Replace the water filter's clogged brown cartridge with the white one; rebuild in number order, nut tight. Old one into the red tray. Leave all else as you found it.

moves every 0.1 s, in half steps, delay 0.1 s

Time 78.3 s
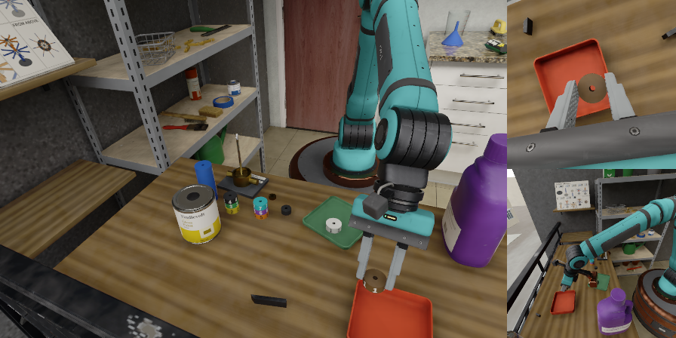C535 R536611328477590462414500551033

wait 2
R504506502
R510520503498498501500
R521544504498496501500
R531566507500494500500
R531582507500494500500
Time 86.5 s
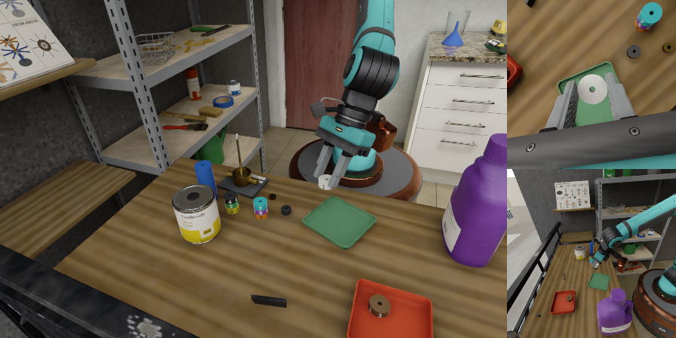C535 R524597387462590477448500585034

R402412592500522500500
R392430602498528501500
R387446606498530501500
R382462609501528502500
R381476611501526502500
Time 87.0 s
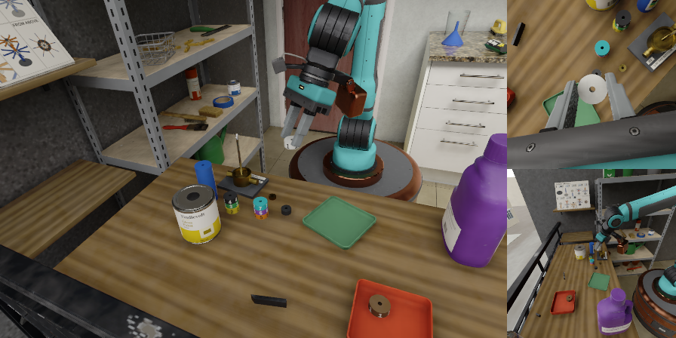C535 R506582404460590482460501592034

R379490612501528502500
R382500612501530502500
R390514606501526502500
R404528592
R430536567
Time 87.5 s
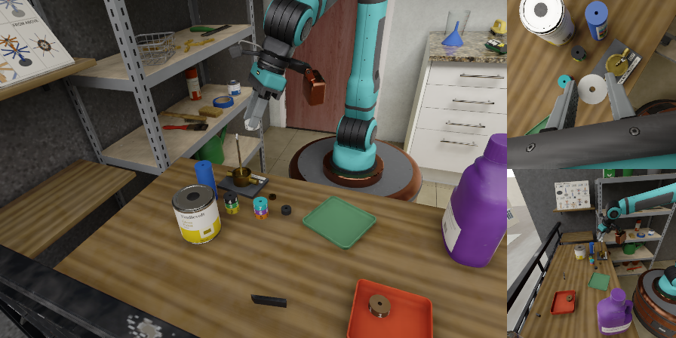C535 R484581423457590489476500597034

R456538542
R479528522
hold
hold
hold
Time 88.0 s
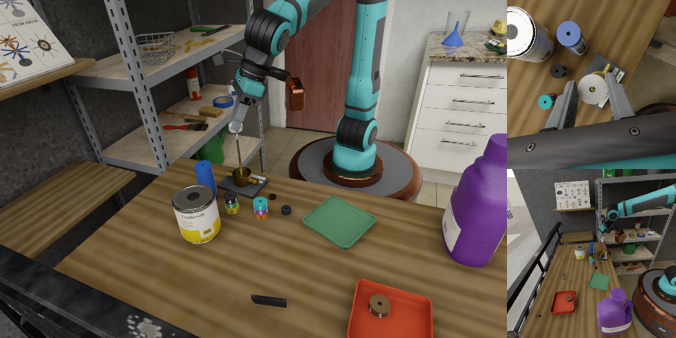C535 R476587430456589491478500598034

R501498502
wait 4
R503498500
hold
hold
R503500500
R503504500
R503506500
R503510500
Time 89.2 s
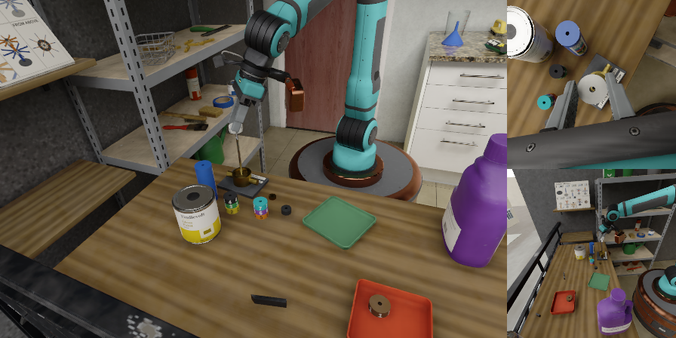C535 R476588430456590491479500598034

R501510502
R501512502
R501512502
R502512503
R504512502
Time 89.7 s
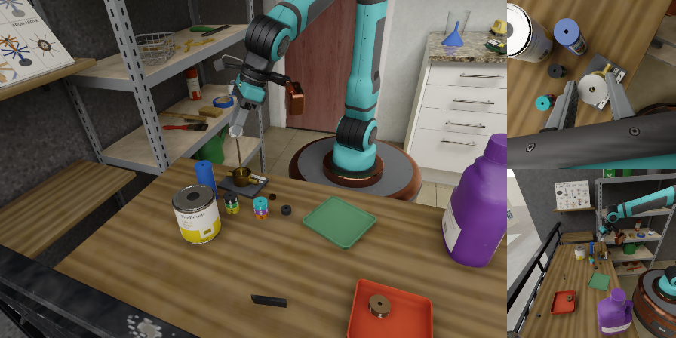C535 R476590430456589491479500598034

R504512502
R503512500
R501512502
R501510502
R501510502
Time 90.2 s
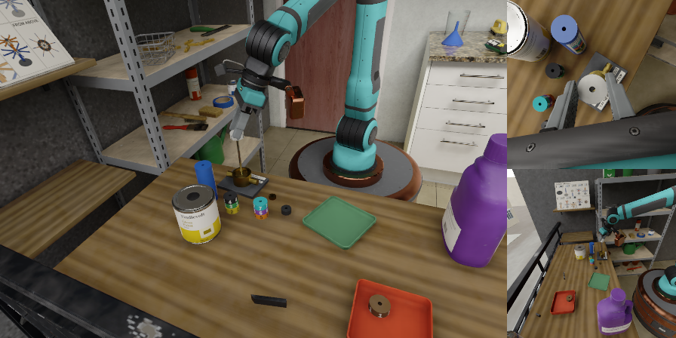C535 R477593430456589491479500598034

R501508502
hold
hold
hold
hold
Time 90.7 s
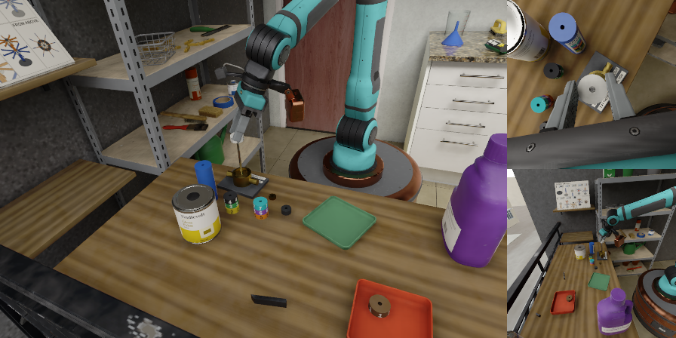C535 R476595430456589491479500598034

R503508500
R503518500
R503540500
R501560502
R501576502
R501586502
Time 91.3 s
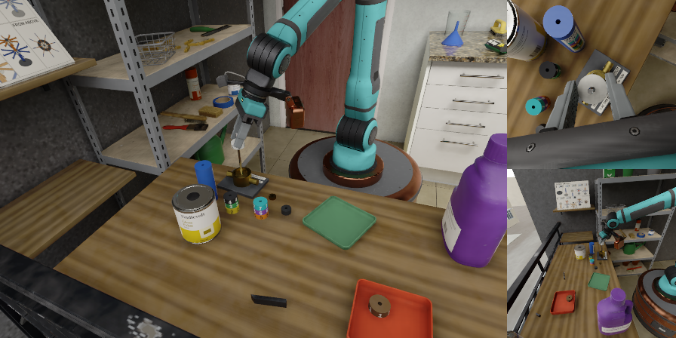C535 R476602430456589491479500598034

R501592502
R503590500
R503580500
R504564502
R501546502
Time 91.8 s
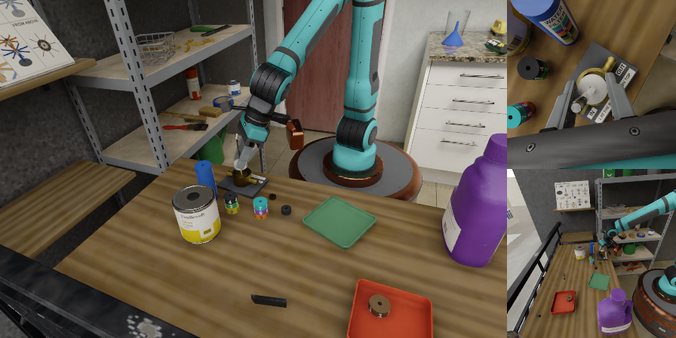C535 R476619430456589491479500598034

R501532502
R501518502
hold
hold
hold
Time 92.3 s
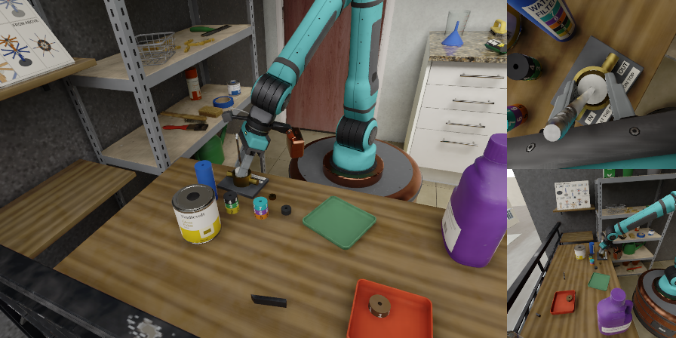C535 R476623430456589490479500598034

hold
R501498502500500500514
hold
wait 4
R503490500
R503480500
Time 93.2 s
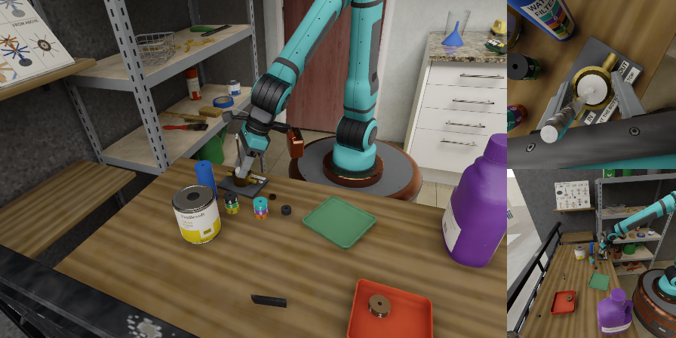C535 R476623430456590491479500598048

R503458500
R501428502
R501398502
R501370502
R501356502
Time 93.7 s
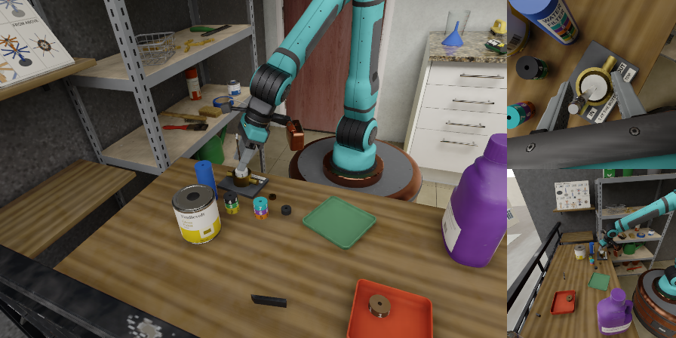C535 R476613430456590490479500598048

R501352502
R500370490
R494394469
R488432439
R479472405
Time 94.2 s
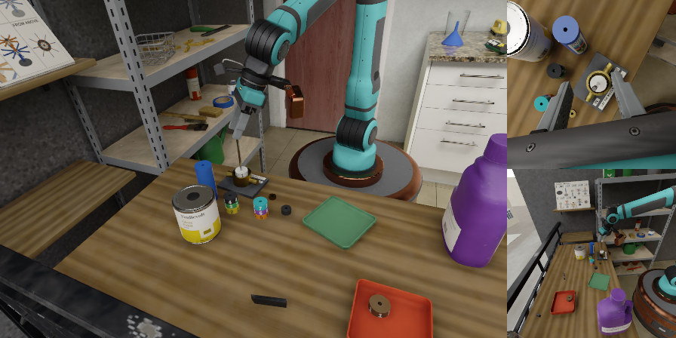C535 R476589428457590490479500598048

R473516387
R474560386
R477596402
R485622425
R491632449
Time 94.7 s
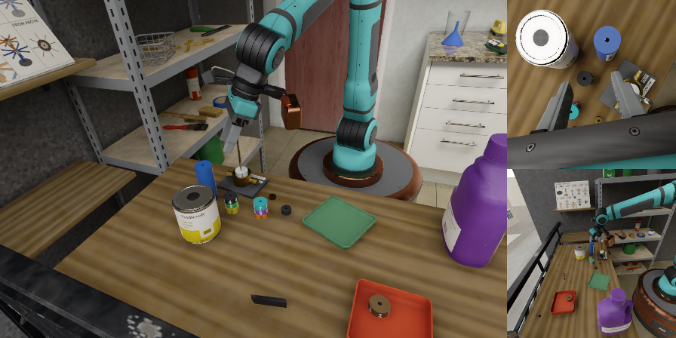C535 R471595409457590491479499598048

R497630470
R498612484
R499584493
R502556499
hold
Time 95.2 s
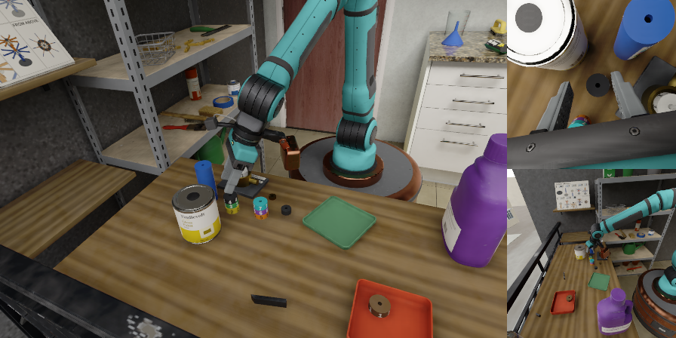C535 R470617403456589491479500598048

hold
hold
hold
hold
R501504504
R500514510
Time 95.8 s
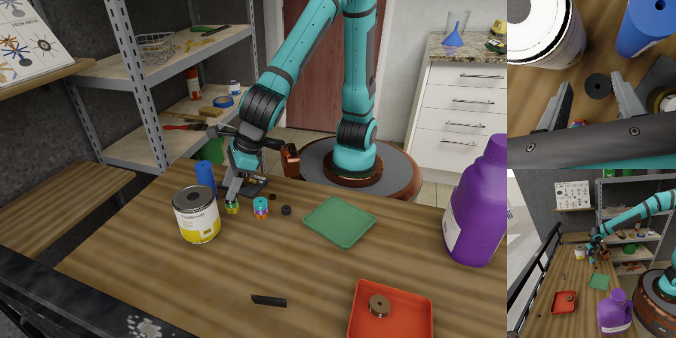C535 R470620404456589491479500598048

R499536511
R499556508
R501564504
R501562502
R501546502
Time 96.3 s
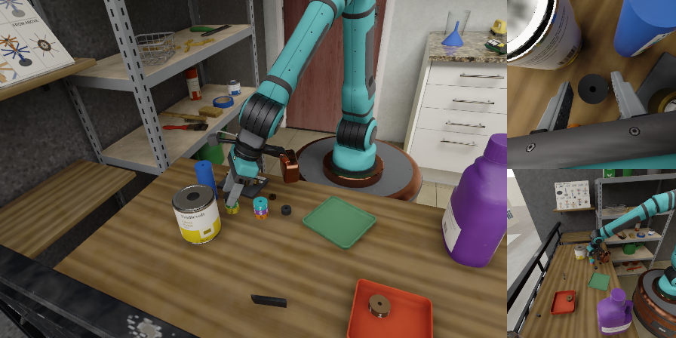C535 R470628405456590491479500598048

R501530502
R501516502
hold
hold
hold
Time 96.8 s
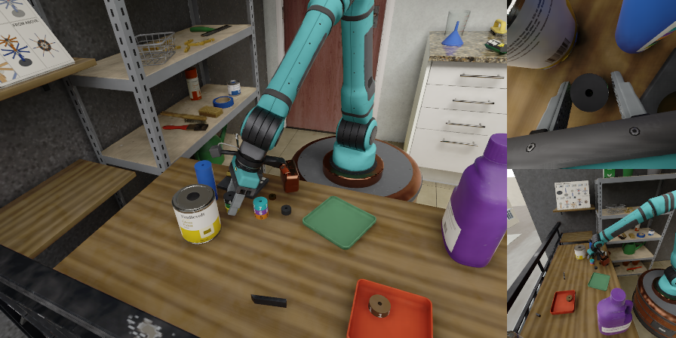C535 R470633405456590491479500598048

R503498500500500500479
hold
hold
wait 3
R501486502500500500490
R501472502
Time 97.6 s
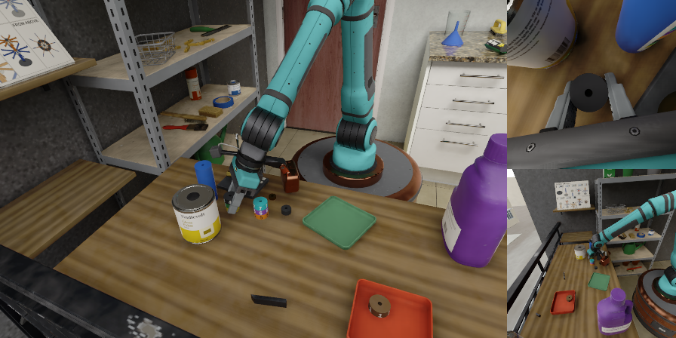C535 R470633405456590491479500598034

R502444503
R502418503
R505388506
R505368509
R506354518
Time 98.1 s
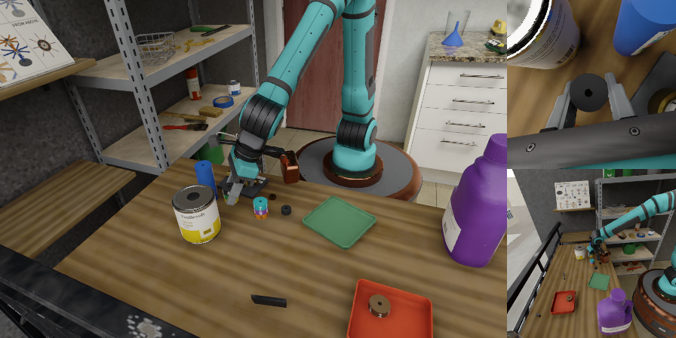C535 R470622405457590491479500598034

R507350525
R512352539
R515358552
R522376574
R528398595
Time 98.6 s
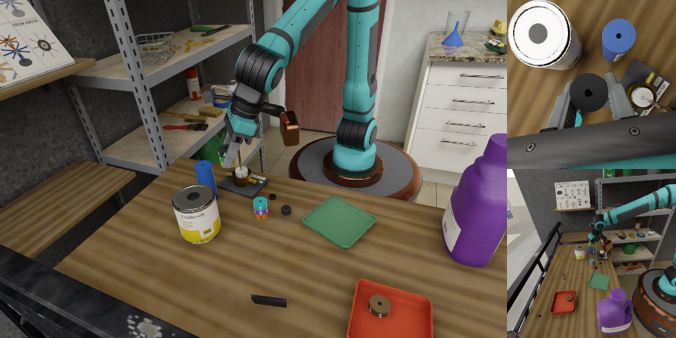C535 R471595411457590490479500598034

R529438606
R530472603
R523504581
R515518552
R508518527
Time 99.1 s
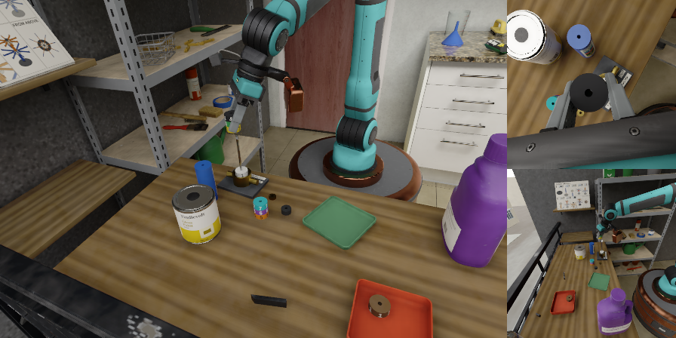C535 R476586428456589490478500598034

hold
hold
hold
hold
R501500502
R501504502
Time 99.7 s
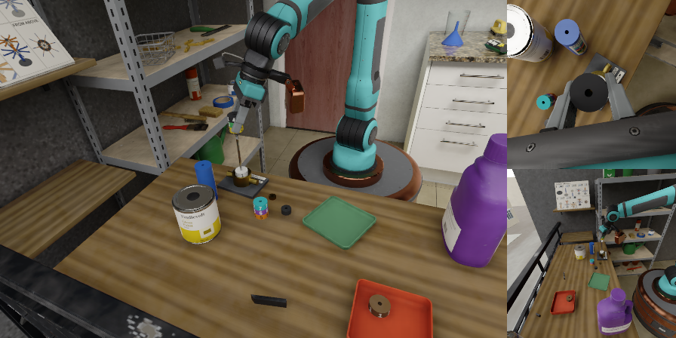C535 R477589430457590491479500598034

R501508502
R501510502
R503512500
R503512500
R503512500
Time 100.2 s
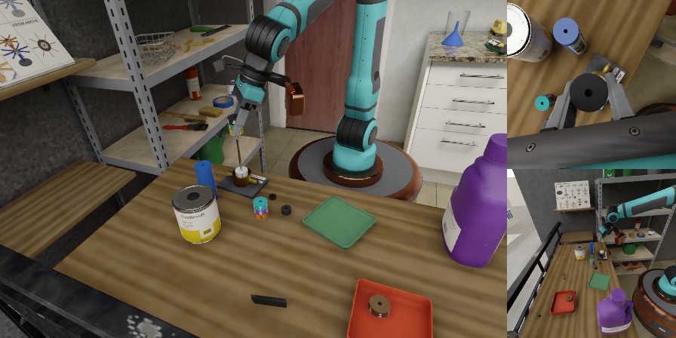C535 R477591430456590491479500598034

R501512502
R502512503
R502510503
R503510500
R503510500
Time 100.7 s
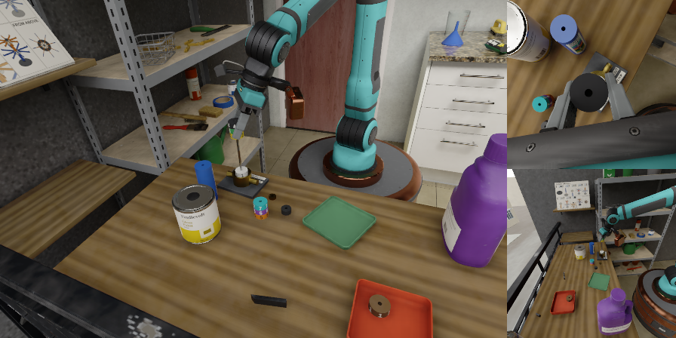C535 R476593430456589491479500598034

R503512500
R503512500
R502510503
hold
R501498502
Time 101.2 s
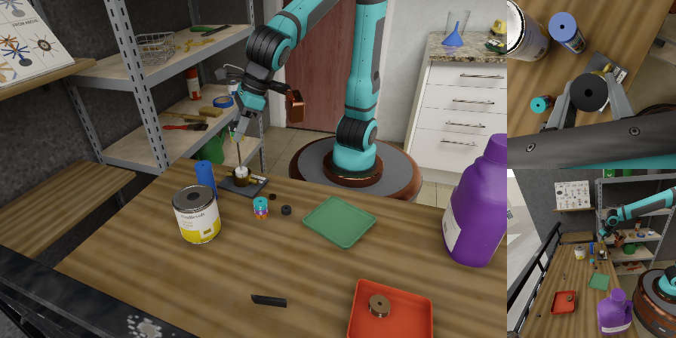C535 R476595430456589490479500598034

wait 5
R504496502
R504494502
hold
R501496502
R501500502
R501504502
hold
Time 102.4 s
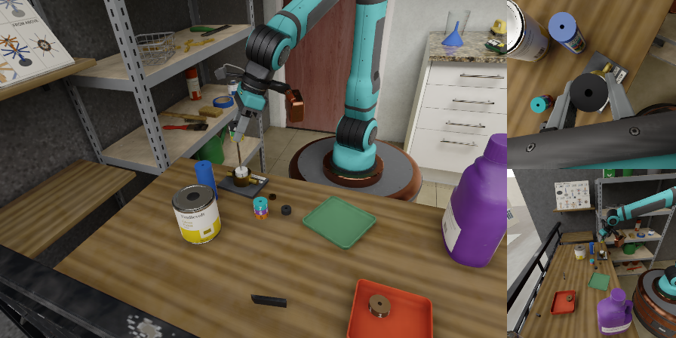C535 R476595430457590491479500598034

R503504500
R501498502
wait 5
R503494500
R502492499
hold
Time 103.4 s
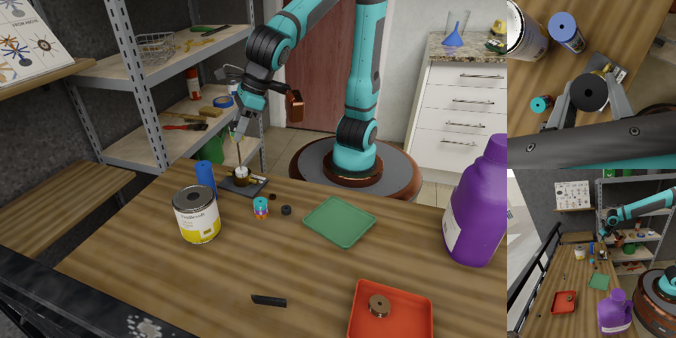C535 R476595430457590491479500598034

hold
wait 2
R504496502
R505496504
hold
hold
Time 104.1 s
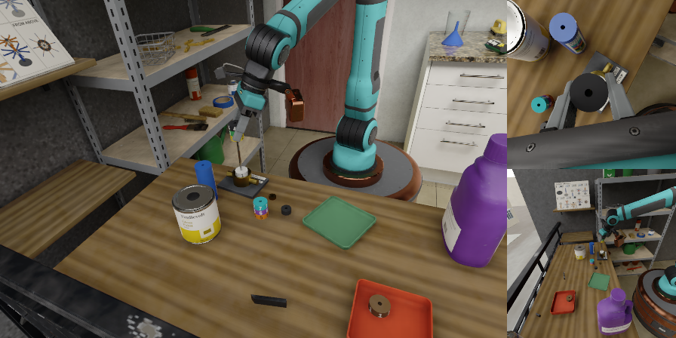C535 R476595430456590491479500598034

hold
R502498503
R501498504
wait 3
R501494502
R500490500
hold
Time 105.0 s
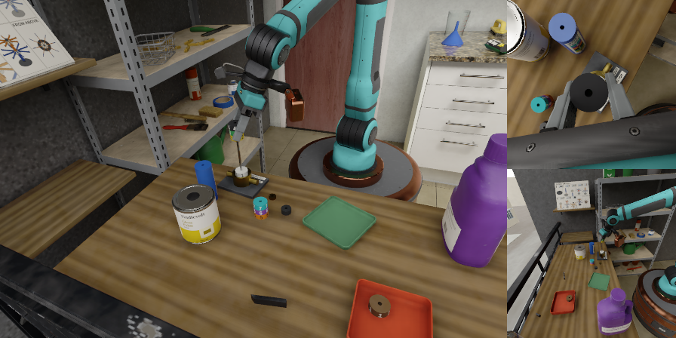C535 R476594430457590491479500598034

hold
hold
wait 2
R503500500
R503506500
R503510500
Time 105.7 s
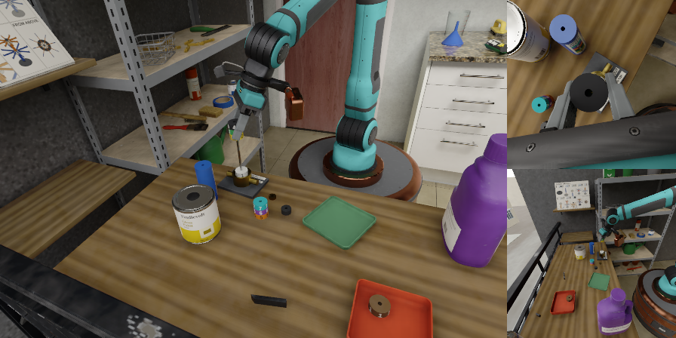C535 R476594430457590491479500598034

R503512500
hold
hold
hold
hold
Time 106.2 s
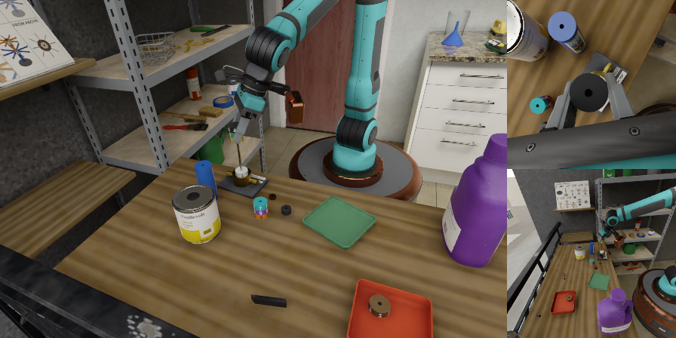C535 R476596430457590491479500598034

R501508502
R501518502
R501532502
R501542502
R503550500
R501562502
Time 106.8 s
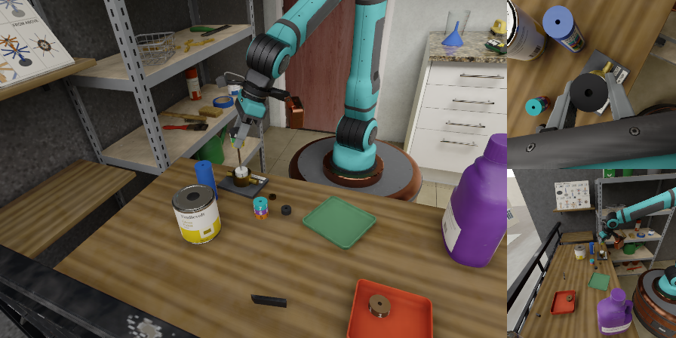C535 R476602430457590491479500598034

R501572502
R501500502
hold
hold
hold
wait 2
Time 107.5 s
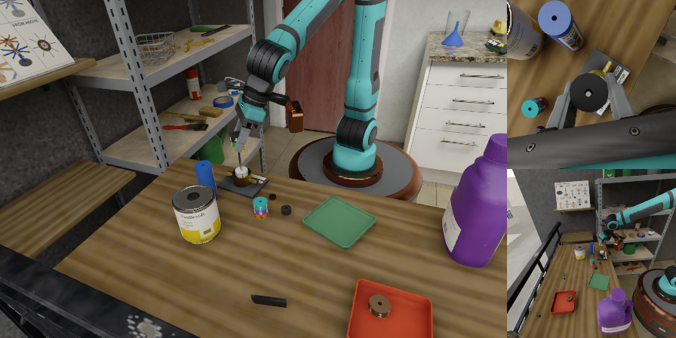C535 R476603430457590491479500598034

R503494500
hold
R503496500
R503502500
R503506500
R501508502
hold
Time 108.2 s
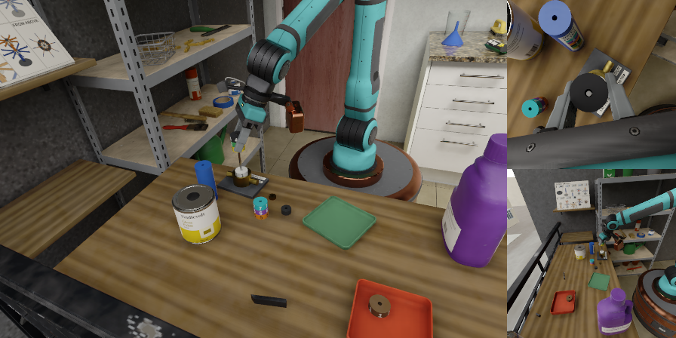C535 R476603430456590491479500598034

hold
hold
hold
R504508502
R504522502
R503546500
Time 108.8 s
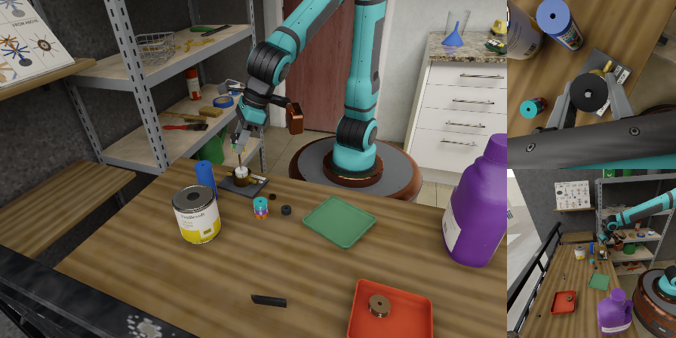C535 R476606430456589491479500598034

R503566500
R503574500
R501570502
R501552502498500501500
R501538502
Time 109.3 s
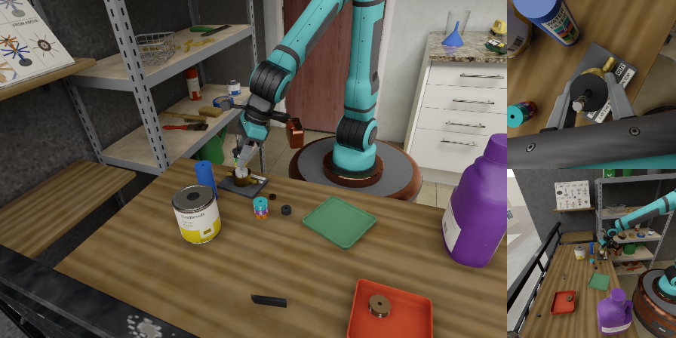C535 R476618430456589491479500598034

hold
hold
hold
hold
R501500502500500500514
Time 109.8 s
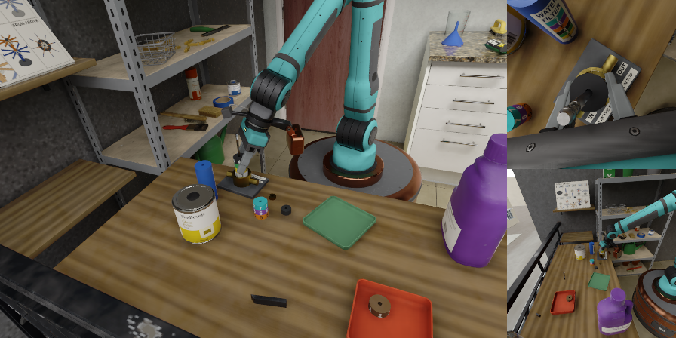C535 R476620430456589490479500598034

hold
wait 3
R503496500
R503494500
R503484500
R501470502
